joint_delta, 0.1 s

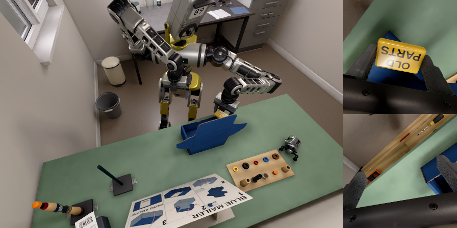R joints 154 1 -123 115 -28 54 -109, 278 17 204, 0 0 -100, 0 100 0, 110. L joints 51 69 -37 133 91 -111 28, 311 277 135, 0 0 -100, 51 86 0, 69. Torso joints 410. Base. Camera 839 124 828, -57 -14 -81, -19 98 -3

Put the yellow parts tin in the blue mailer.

R500500500500500499500500 L608456393442493504368490 B500500500
